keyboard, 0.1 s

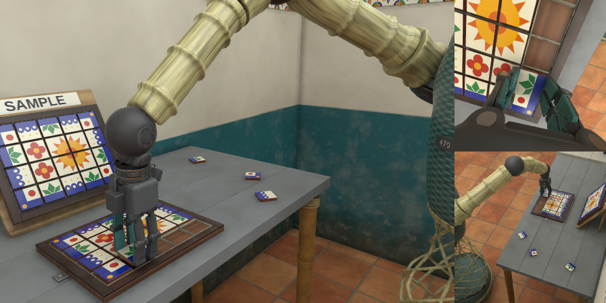R -182 365 603, -7 100 6, 77 9 -63, 49. Base. Camera 410, 0 28 96, 100 1 0

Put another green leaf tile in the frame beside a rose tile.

> f2 x8
